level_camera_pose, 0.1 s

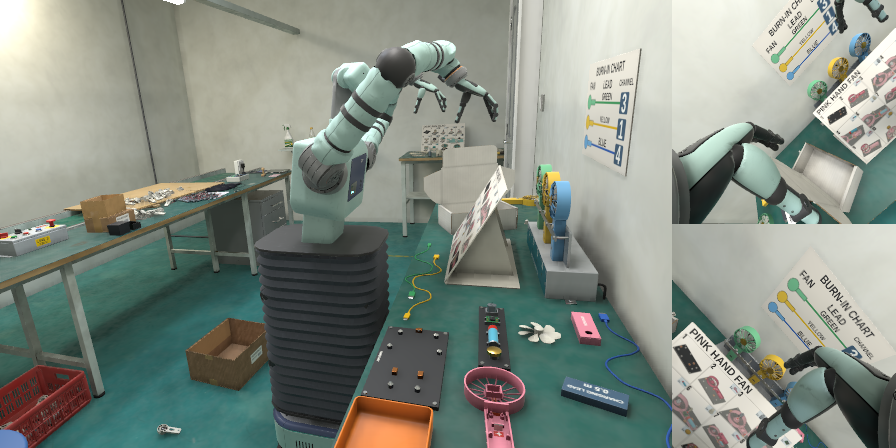R 399 54 1222, 0 100 0, 95 0 -30, 81, tips 13 -10 103, 18 89 104, 3 90 105. L 341 25 1561, 0 100 0, -95 0 30, 81, tips 13 10 103, 18 -89 104, 3 -90 105. Base. Camera 485, -2 27 96, 100 7 0
R600513556500600500595500470081t500500500i500500500m500500500 L585506640500600500405500530081t500500500i500500500m500500500 B500500500

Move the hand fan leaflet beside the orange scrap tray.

R599513554500600500595500470081 L585506639500600500405500530081 B500501500
